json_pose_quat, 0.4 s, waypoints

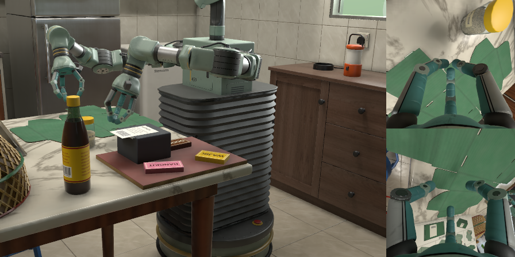R 619 -157 81, 5 44 -90, 8 89 44, 66, tips 0 -41 146, 35 20 147, -35 20 147. L 605 205 67, 42 0 -91, 91 0 42, 8, tips 0 12 147, 11 -6 146, -10 -6 147. Base. Camera 1254 1522 453, -57 -78 -27, -81 59 2
{"right": {"position": [0.619, -0.157, 0.081], "rotation": [0.015, 0.045, 0.973, 0.226], "gripper": 0.066, "thumb": [0.000, -0.041, 0.146], "index": [0.035, 0.020, 0.147], "middle": [-0.035, 0.020, 0.147]}, "left": {"position": [0.605, 0.205, 0.067], "rotation": [0.154, 0.689, 0.691, 0.153], "gripper": 0.008, "thumb": [0.000, 0.012, 0.147], "index": [0.011, -0.006, 0.146], "middle": [-0.010, -0.006, 0.147]}, "base": [0.000, 0.000, 0.000]}

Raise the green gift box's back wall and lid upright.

{"right": {"position": [0.614, -0.156, 0.040], "rotation": [0.011, 0.043, 0.974, 0.224], "thumb": [0.000, -0.041, 0.147], "index": [0.036, 0.020, 0.147], "middle": [-0.036, 0.020, 0.147]}, "left": {"position": [0.601, 0.206, 0.025], "rotation": [0.153, 0.690, 0.691, 0.154], "middle": [-0.011, -0.006, 0.147]}}
